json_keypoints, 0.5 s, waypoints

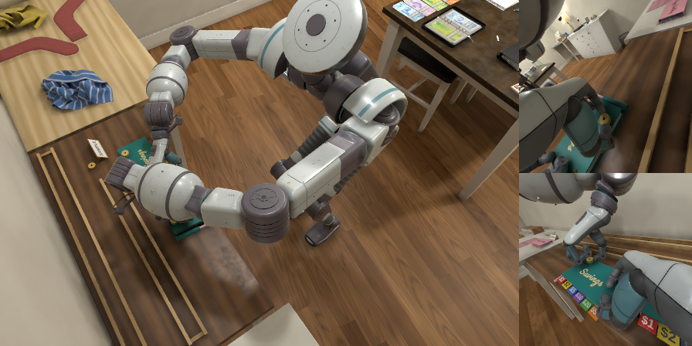R 645 -118 23, -18 62 -77, 96 29 1, 6, tips 27 40 132, 26 77 134, 9 54 91. L 720 -3 27, 0 0 -100, 74 -67 0, 12, tips 24 -35 133, 26 -77 136, 9 -56 78. Camera 874 633 1218, -34 -43 -83, -80 60 1
{"right": {"points": [666.0, -192.0, 114.5, 632.5, -121.6, 22.4, 657.0, -114.1, 22.8], "thumb": [27.0, 40.0, 132.2], "index": [26.5, 77.5, 133.9], "middle": [8.9, 54.4, 91.2]}, "left": {"points": [720.1, -3.5, 147.0, 731.8, -13.7, 26.9, 708.1, 7.6, 27.0], "thumb": [24.4, -34.5, 133.4], "index": [26.2, -77.4, 135.8], "middle": [8.9, -56.2, 78.3]}}

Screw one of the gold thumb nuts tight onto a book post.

{"right": {"points": [666.3, -191.3, 108.3, 631.5, -121.4, 16.2, 657.5, -113.4, 16.5], "thumb": [24.4, 38.6, 133.3], "index": [26.1, 78.3, 134.8], "middle": [8.9, 54.5, 91.0]}, "left": {"points": [723.5, -4.5, 148.5, 742.5, -6.9, 28.4, 703.2, -2.6, 28.6], "thumb": [24.3, -30.7, 133.1], "index": [25.2, -86.4, 135.8], "middle": [8.9, -54.7, 91.6]}}
